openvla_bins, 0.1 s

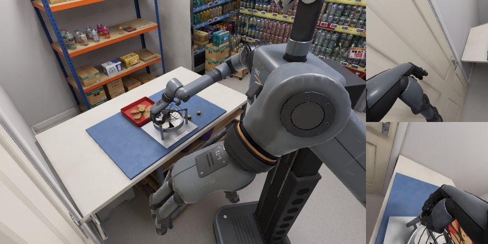R -128 -1 1216, 6 77 64, -97 19 -14, 14, tips 14 29 123, 24 58 124, 6 62 124, -14 43 56. L 24 129 357, 5 76 65, 99 -12 6, 96, tips 17 13 122, 29 -106 123, 6 -107 125, -18 -107 121. Base. Camera 946, -5 -76 -65

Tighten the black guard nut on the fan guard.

128 128 128 129 143 140 0 128 128 128 128 128 128 128 128 128 128 128 128 128 128 128 128 128 128 255 128 128 128 128 128 128 128 128 128 128 128 128 128 128 128
